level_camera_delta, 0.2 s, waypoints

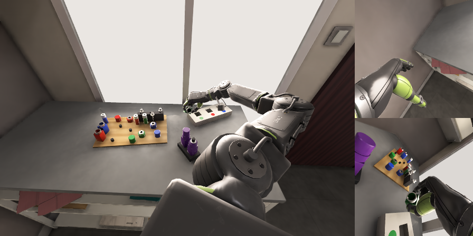R 62 485 619, -33 92 23, -94 -34 2, 18, tips 15 24 125, 16 69 126, 6 44 66, -10 41 59, -22 41 54. L -548 353 73, 0 100 0, 89 0 -46, 96, tips 15 12 123, 21 -106 124, 4 -106 125, -13 -107 122, -28 -104 102. Base. Head -63 41. Camera 584, 0 66 75, 100 0 0

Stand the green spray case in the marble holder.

R528493520447548513485t500506499i501494499m500500501r500500500l500500500 L500500500500500500500 B500500500 E500500
